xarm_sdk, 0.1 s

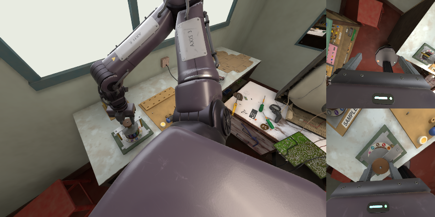R 387 -257 137, 0 0 -100, -89 -46 0, 48. L 494 180 336, 0 0 -100, 0 -100 0, 110. Base. Head -63 50. Camera 90 -69 611, 28 -57 -77, -89 -45 0
right.set_servo_cartesian([386.6, -256.6, 137.3, 180.0, -0.2, -62.9])
right.set_gripper_position(370)
left.set_servo_cartesian([494.3, 179.7, 335.5, -180.0, 0.1, 0.0])
left.set_gripper_position(850)
base.move(0.0, 0.0, 0.0)
head.move(-63.4, 50.4)

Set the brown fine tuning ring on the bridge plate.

right.set_servo_cartesian([386.3, -256.6, 133.0, 180.0, -0.2, -62.9])
right.set_gripper_position(324)
left.set_servo_cartesian([494.3, 179.6, 335.5, -180.0, 0.1, 0.0])
base.move(0.0, 0.1, 0.0)
head.move(-63.3, 50.4)
